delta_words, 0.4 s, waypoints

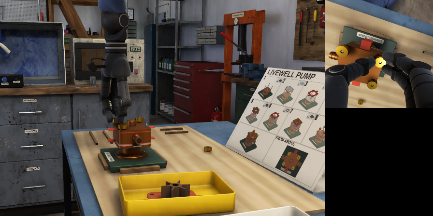R -127 196 1058, 1 100 0, -52 0 86, 12, tips 0 -18 176, 15 16 177, -15 17 178. Base. Camera 331, 0 16 99, 100 -1 0

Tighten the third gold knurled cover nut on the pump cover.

R left 3 cw 45 close 12t500507497i500498499m500497499 B500500500
